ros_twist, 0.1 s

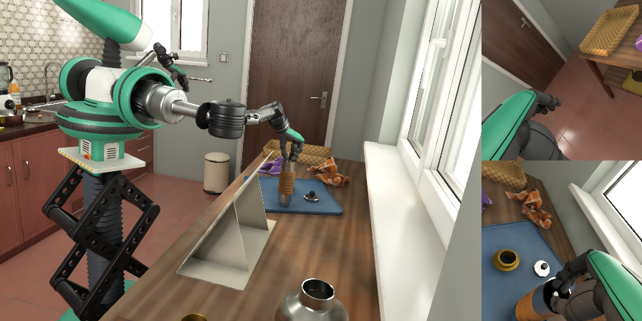R 507 -441 208, 6 0 -100, 95 -32 6, 10, tips 15 34 124, 24 59 126, 6 59 125, -10 41 62, -22 39 56. L 546 295 367, 0 0 -100, -100 0 0, 96, tips 15 12 123, 21 -106 124, 4 -106 125, -13 -107 122, -28 -104 102. Base. Camera -602 -1156 597, 72 62 -30, 67 -74 7

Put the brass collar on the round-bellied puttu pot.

right_twist: {linear: {x: 0.015, y: 0.033, z: 0.094}, angular: {x: 0.00, y: 0.00, z: 0.00}}
right_gripper: {position: 0.033}
right_thumb: {thumb_x: 0.000, thumb_y: -0.056, thumb_z: -0.003}
right_index: {index_x: 0.000, index_y: 0.056, index_z: -0.005}
right_middle: {middle_x: 0.000, middle_y: 0.058, middle_z: -0.003}
right_ring: {ring_x: 0.000, ring_y: 0.000, ring_z: 0.000}
right_little: {little_x: 0.007, little_y: -0.001, little_z: 0.010}
left_twist: {linear: {x: 0.000, y: 0.000, z: 0.000}, angular: {x: 0.00, y: 0.00, z: 0.00}}
left_gripper: {position: 0.096}
left_thumb: {thumb_x: 0.000, thumb_y: 0.000, thumb_z: 0.000}
left_index: {index_x: 0.000, index_y: 0.000, index_z: 0.000}
left_middle: {middle_x: 0.000, middle_y: 0.000, middle_z: 0.000}
left_ring: {ring_x: 0.000, ring_y: 0.000, ring_z: 0.000}
left_little: {little_x: 0.000, little_y: 0.000, little_z: 0.000}
cmd_vel: {linear: {x: 0.000, y: 0.000}, angular: {z: 0.00}}
